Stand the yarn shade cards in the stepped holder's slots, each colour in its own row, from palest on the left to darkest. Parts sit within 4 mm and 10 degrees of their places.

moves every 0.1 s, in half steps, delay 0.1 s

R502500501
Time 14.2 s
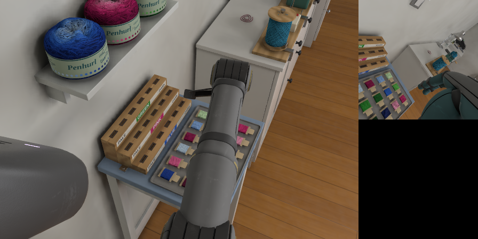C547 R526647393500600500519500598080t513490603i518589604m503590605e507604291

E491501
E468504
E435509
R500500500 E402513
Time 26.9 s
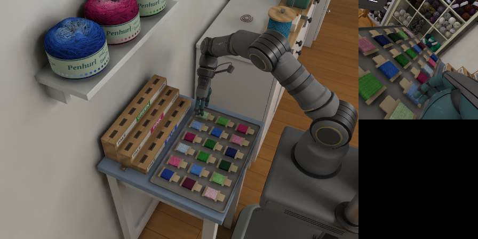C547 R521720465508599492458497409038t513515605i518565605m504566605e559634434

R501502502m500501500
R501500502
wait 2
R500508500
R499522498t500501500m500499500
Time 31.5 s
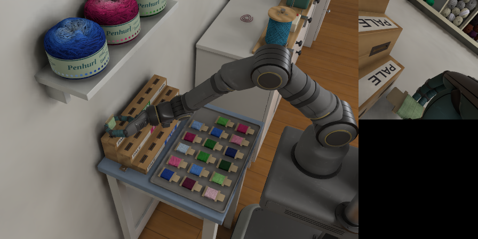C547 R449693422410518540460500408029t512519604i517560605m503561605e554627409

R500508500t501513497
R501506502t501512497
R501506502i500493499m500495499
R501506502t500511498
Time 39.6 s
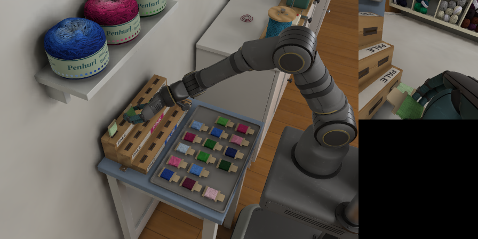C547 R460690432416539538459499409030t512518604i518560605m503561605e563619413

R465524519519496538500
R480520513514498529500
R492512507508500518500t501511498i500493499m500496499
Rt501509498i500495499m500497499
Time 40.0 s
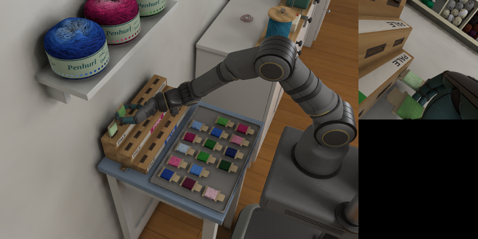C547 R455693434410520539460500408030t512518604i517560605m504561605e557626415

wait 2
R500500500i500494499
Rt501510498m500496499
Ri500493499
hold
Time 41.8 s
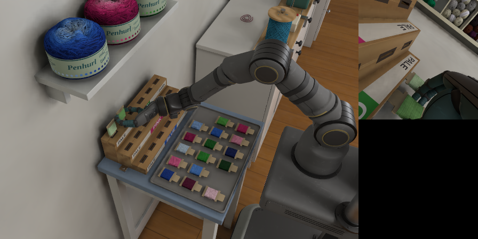C547 R455696434410519539460500408030t513518604i518560605m503561605e555628415

hold
R501506502
R501512502t501508499i500495499m500497500
R501514502t500503500i500498500m500499500
Rt500499500i500501500m500501500
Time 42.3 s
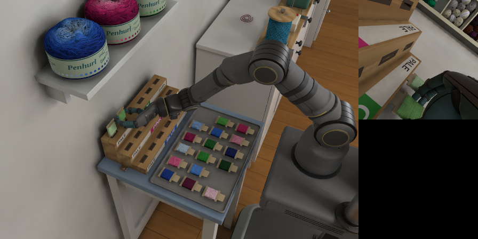C547 R455697434410519539460500408030t513518604i518560605m503561605e554629415

Rt500499500
Rt500498500i500502500m500502500
R508498498497500495500t500498500i500503500m500503500
R518496495493500488500t500498500
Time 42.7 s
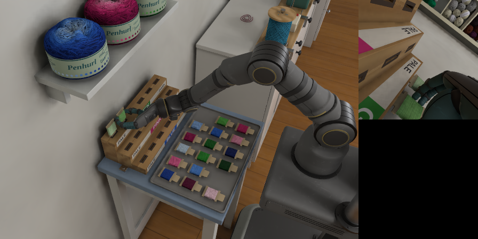C547 R455698434410519539460500408035t512515604i518563605m503563605e554629415

R535492490486498476500t500498500i500503500
R555490488483498466500t500498500m500501500
R577492494482496460500t500497500i500503500m500502500
R595496502481496458500
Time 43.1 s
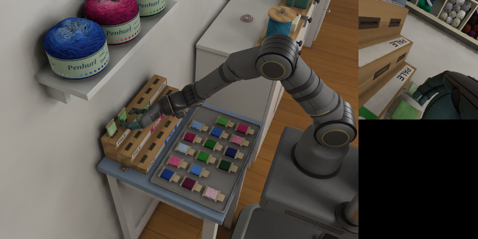C547 R463698432414537536461499408040t512513604i518566605m503565605e561622414

R604502514480494456500
R607508521480494456500m500501500
R607514528480494456500
R605518533482494455500
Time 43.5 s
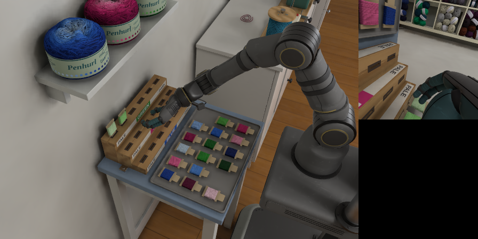C547 R478699434423557529463498407043t512512604i518567605m503567605e568616415

R604522536481496453500
R604522539481496453500
R602524540481498453500
R600526541481500453500
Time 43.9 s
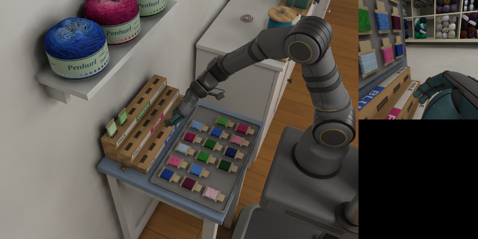C547 R496703439440577520465497406043t512511604i518567605m503567605e574613416

R598530541481502453500
R598532544481504453500
R596532545482506455500
R594534546480508456500
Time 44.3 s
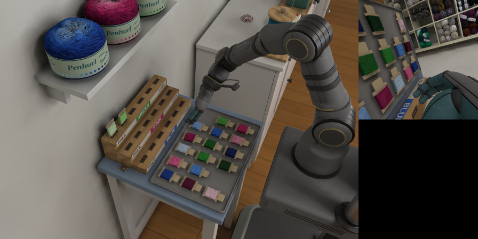C547 R515709447465593510463496407043t512511604i518567605m503567605e574614419

R593536544480508456500
R589538545480506456500
R580540540480506456500
R568538536480504456500
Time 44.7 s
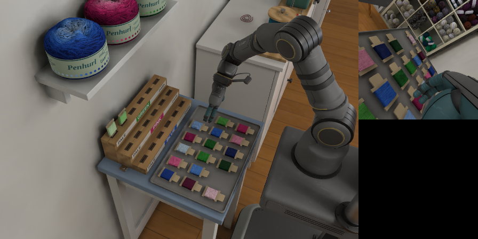C547 R531715453489599500458496409043t512511604i518567605m503567605e569619425

R550536527483504461500
R533530518486502471500
R517520511492500482500
hold
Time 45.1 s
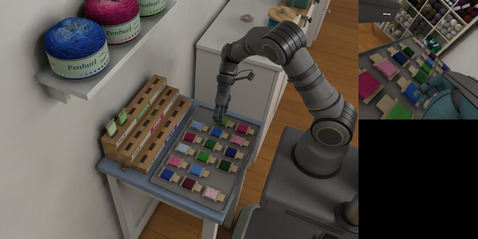C547 R538721457508599492456496410043t512511604i518567605m503567605e564625430

hold
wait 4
R497500499
hold
hold
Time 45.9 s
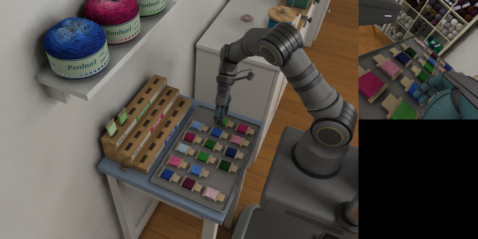C547 R539721457510599491456496410043t512511604i518567605m503567605e563626430

hold
R500512500
R500526500500502500500t500503500i500497500m500497500
R498534501t500505500i500495500m500495500
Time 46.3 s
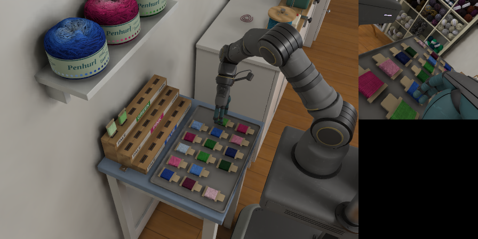C547 R538722457510599491456496410043t512511604i518567605m503567605e563626430

R498532501t500505500i500495500
R500522500t500505500i500495500m500495500
R500512500t500504500i500496500m500496500
Rt500502500m500499500
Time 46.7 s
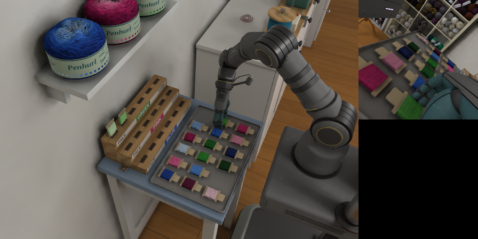C547 R538727457509599491455497411032t512516605i518561606m503561605e561629431

R500504500501500502500t501509499i499495499m500498500
R500498500502500508500t501515497i499491498m500497499
R496486497505500513500t501516496m500496498
R488466495511500524500t501517496i500489497m500494498
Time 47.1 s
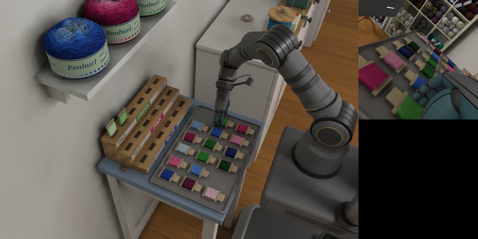C547 R538727457507599493455497411030t513518604i518560605m503561605e562628431

R476446490516500532500t501513497i500491498
R458434487520500539500t501511498m500495499
R437428482521502541500t501509499i500493499m500496500
R420426480522502543500
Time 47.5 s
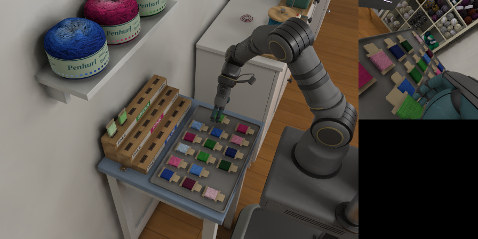C547 R533718455489599502456497410030t512518604i518560605m503560605e568621427

R410428479520502544500i500494499m500497499
R405432477520502544500t501509498i499495499
R401436477522502543500t501508498
R398442477522502543500
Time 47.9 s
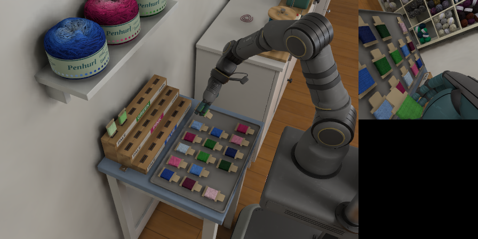C547 R515705452462591515455496411030t513517605i518560605m503560605e576613419

R398446477522502543500t500509499
R396450478522500543500t500512498i500493499
R397454479522500543500t501514497i500492498m500496499
R395460480522500543500t501513497
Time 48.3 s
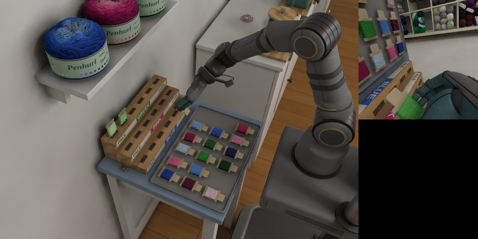C547 R499697449444579525456497410030t512517605i517560606m503560605e578611417

R395466483522498543500t501511497i500493498
R393474488522498543500t501511498
R393482493522498543500
R397492495522498543500t501513497i500492498
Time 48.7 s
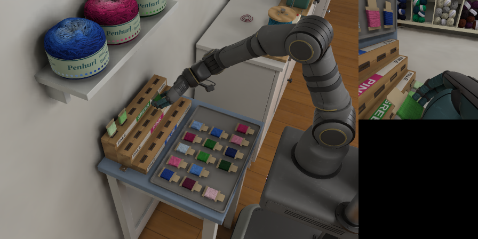C547 R481691446427560533457497410030t512517604i518560605m503560605e574613416

R404502500522498543500t501514497e439544509
R421514505522498543500
R439522509522498543500
R462524510519498538500
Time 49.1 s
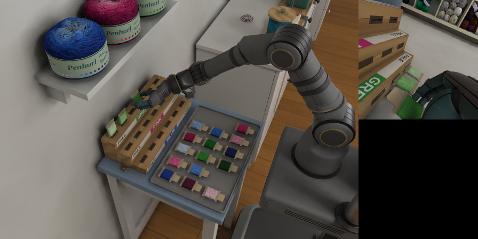C547 R465690446415536538459498409030t512518604i518560605m503560605e565619418

R478520510515500531500
Rt501512498i500493499
R497506504505500509500t500510498i500494499m500497499
R499502503502500503500
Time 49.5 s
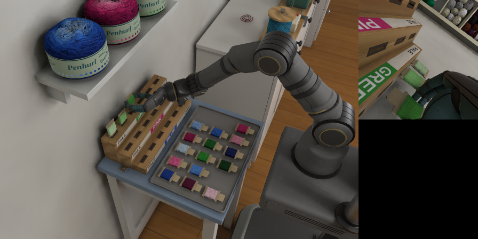C547 R461693447410519540460499409030t512518604i518560605m503560605e559626420

hold
Rt501509498
hold
R502502499
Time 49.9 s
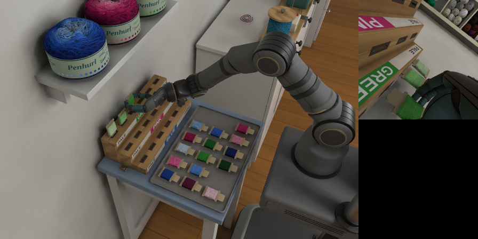C547 R461693447410518540460499408030t512517604i518560605m503560605e558627421

R501506497501500502500
R500508496t501511498
R499508498i499493499
R500508500t501512498m501496499
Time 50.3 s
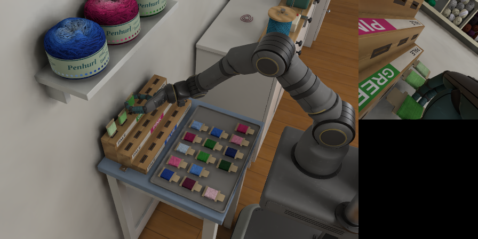C547 R461694447410517540460500408030t512517604i518560605m503560605e558627421

hold
R500506500
R500508500t501510498
R500508500
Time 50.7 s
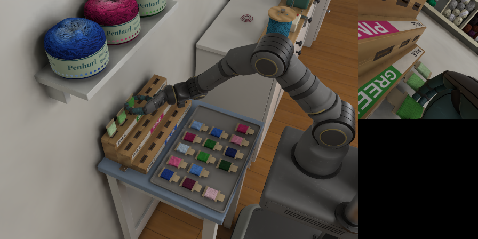C547 R461695447410517540460500408030t512518604i517560606m504561605e557628421

Ri500494499
Rt501509499m500497500
hold
hold
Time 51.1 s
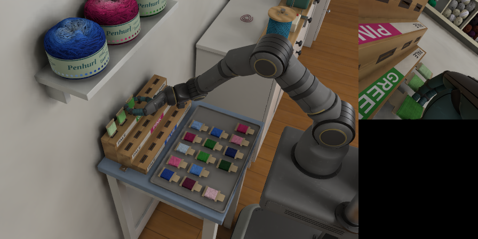C547 R461696447410517540460500408030t512517604i518560606m504561605e557628421

hold
Rt500508499i500495499
R501498502t500507499i500496499
Rm500498499
Rt500506499
R501500502
hold
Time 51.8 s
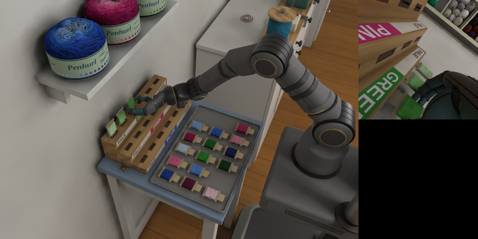C547 R461696447410517540460500408031t512517605i518560605m504561605e557628421

Rt501507498
Rt501508498
R503504501m500497499
R503510501t501510498i500494499
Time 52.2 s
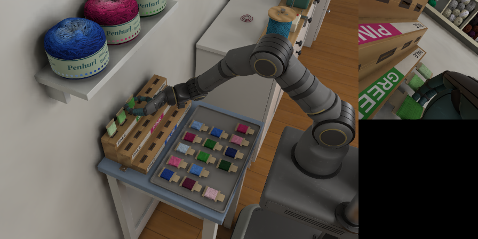C547 R461696447410517540460500408030t512517604i518560605m504561605e557628421

R503514501t500505500i500497500m500498500
R500512500498500501500t500499500i500499500m500500501
Ri500501500m500501500
Rt500498500i500502500m500502500
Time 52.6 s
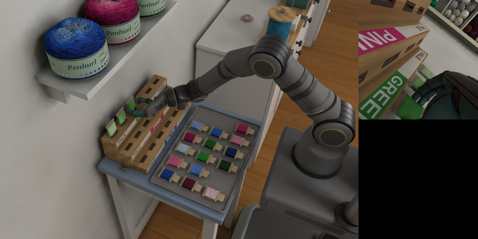C547 R461698447410517540460499408032t512516604i518561606m504561606e556629422

R504498500498500497500t500498500i500503500m500503500
R511496496495500491500t500497500i500503500m500503500
R526492490492500482500t500498500i500503500m500503500
R542490481486498471500
